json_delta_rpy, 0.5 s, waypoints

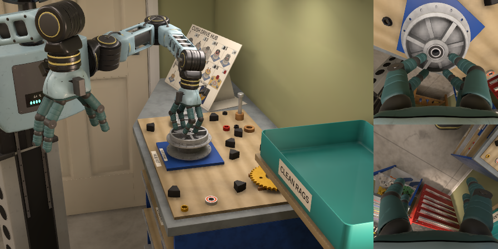R 561 -191 372, 0 0 -100, 0 100 0, 112, tips 19 -66 131, 19 66 131, -19 66 131, -19 -66 131. L 302 369 119, 0 -15 -99, 100 -1 0, 40, tips 18 32 132, 19 -24 131, -19 -22 131, -19 23 131. Base. Camera 1347 -640 785, -65 64 -41, 70 72 0

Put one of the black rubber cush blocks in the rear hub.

{"right": {"position": {"x": -0.7, "y": -0.8, "z": 0.2}, "rotation": {"roll": 0.1, "pitch": 0.1, "yaw": 0.0}}, "left": {"position": {"x": -0.9, "y": -0.4, "z": 5.8}, "rotation": {"roll": -0.4, "pitch": 0.2, "yaw": -0.1}, "grip": 0.27, "thumb": {"thumb_x": 0.1, "thumb_y": -8.8, "thumb_z": -1.1}, "index": {"index_x": 0.0, "index_y": 0.8, "index_z": 0.3}, "middle": {"middle_x": 0.0, "middle_y": -0.5, "middle_z": 0.2}, "ring": {"ring_x": 0.0, "ring_y": 0.7, "ring_z": 0.1}}, "base": {"forward": 0.2, "left": 0.0, "turn_left": 0.0}}
